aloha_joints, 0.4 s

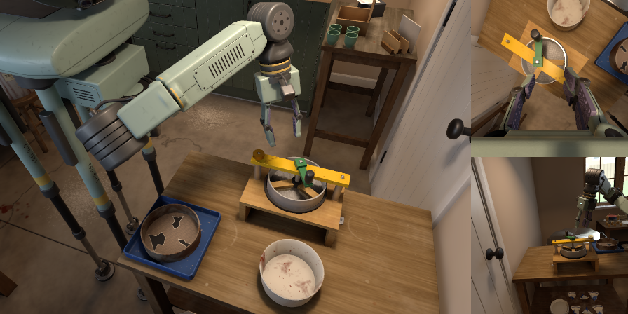R joints 64 120 -58 108 -67 105 113, 646 -19 1060, 24 -14 -96, -84 -52 -14, 52. Torso joints 560. Base. Camera 730 -580 1541, -24 66 -71, 94 33 -1
[1.121, 2.093, -1.020, 1.882, -1.165, 1.832, 1.975, 0.43, 0.560, 0.000, 0.000, 0.000]

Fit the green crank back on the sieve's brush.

[1.252, 2.036, -0.818, 1.993, -1.056, 1.824, 2.046, 0.66, 0.561, 0.000, 0.000, 0.000]
